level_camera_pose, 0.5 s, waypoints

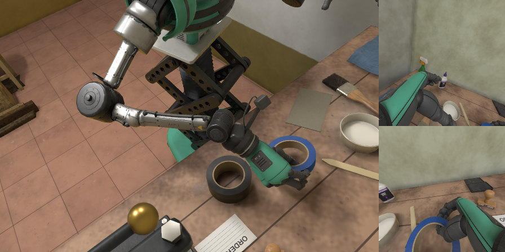R 161 622 358, 67 71 23, 30 2 -95, 13, tips 14 35 123, 23 62 125, 6 64 125, -10 43 56, -22 42 51. L 331 390 664, -15 58 -80, -95 15 29, 96, tips 15 12 123, 21 -106 124, 4 -106 125, -13 -107 122, -28 -104 102. Camera 692, -13 76 64, 99 16 0
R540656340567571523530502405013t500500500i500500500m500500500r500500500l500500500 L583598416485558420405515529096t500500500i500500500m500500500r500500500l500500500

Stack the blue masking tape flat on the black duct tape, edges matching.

R538650339567571523531502405000t505519493i499491497m499491497r500501500
